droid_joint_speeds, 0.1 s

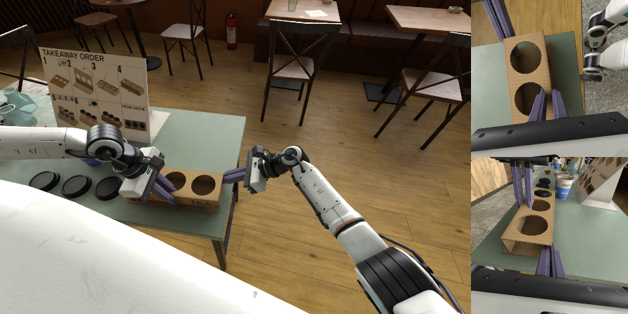R joints 43 -8 -51 46 -97 64 -81, 436 213 19, -21 80 -56, 97 25 -1, 2. L joints 27 86 -59 126 -107 51 -34, 319 306 36, 13 -26 -96, -96 -27 -6, 13. Torso joints 374. Base. Head 23 52. Camera 138 29 576, 57 24 -78, 39 -92 0

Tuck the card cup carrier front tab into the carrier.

[0.00, 0.00, 0.00, 0.02, 0.00, 0.00, 0.01, 1.00, 0.04, 0.00, 0.03, -0.04, 0.19, 0.09, -0.10, 0.96, 0.000, 0.000, 0.000, 0.00, 0.00, 0.00]
